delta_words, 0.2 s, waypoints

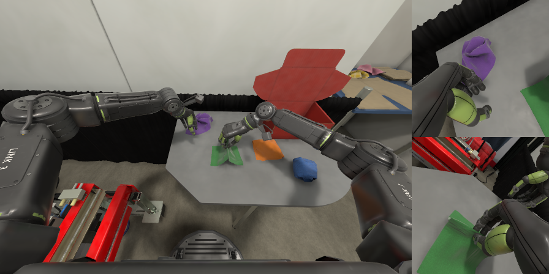R 100 498 391, -10 99 0, -99 -10 -1, 0, tips 16 43 122, 22 58 125, 4 57 125, -12 54 122, -27 55 109. L -57 467 464, 25 94 -23, -6 -22 -97, 29, tips 15 -25 124, 21 -69 125, 4 -69 125, -12 -70 122, -28 -71 109. Base. Head 0 48. Camera 1360, 0 74 67, 100 0 0

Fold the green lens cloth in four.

R left 1 up 21 near 1 tipleft 4t501515493i499489496m500495498r500500500l500501500 L right 0 open 1t500500500i500500500m500500500r500500500l500501500 B500500500
